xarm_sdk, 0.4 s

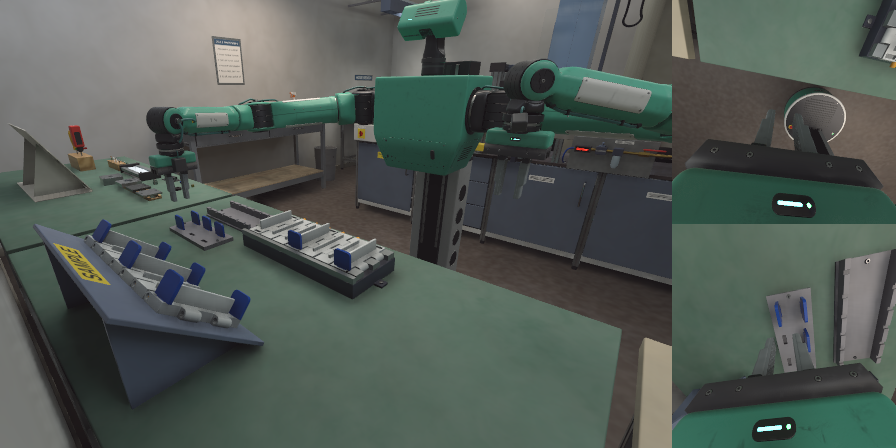R 754 -401 118, 0 0 -100, -100 1 0, 26. L 417 378 210, 0 -1 -100, 1 -100 1, 26. Base. Camera 1155 556 409, -69 -61 -38, -66 75 0
right.set_servo_cartesian([754.1, -401.0, 117.9, 179.9, 0.2, -90.3])
right.set_gripper_position(200)
left.set_servo_cartesian([416.7, 378.3, 209.9, 179.7, -0.1, 0.6])
left.set_gripper_position(203)
base.move(0.0, 0.0, 0.0)

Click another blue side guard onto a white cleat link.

right.set_servo_cartesian([759.0, -423.2, 81.9, 180.0, -0.1, -90.3])
left.set_servo_cartesian([417.0, 378.2, 209.7, 179.7, 0.0, 0.6])
base.move(0.1, 0.0, 0.0)
